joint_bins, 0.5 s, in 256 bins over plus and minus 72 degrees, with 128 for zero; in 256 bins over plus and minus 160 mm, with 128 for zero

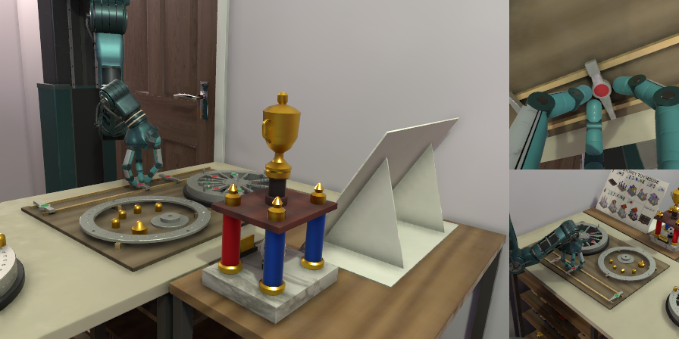R joints 33 1 124 38 -105 127, 365 -108 39, -1 0 -100, -80 -59 1, 21, tips 0 -12 153, 29 16 152, -10 6 153. Torso joints 637. Base. Camera 1260 -828 353, -56 79 -24, 81 59 5

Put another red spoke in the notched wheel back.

128 127 125 127 131 125 38 128 128 128 128 128 128 128 128 128 128 128 128 128
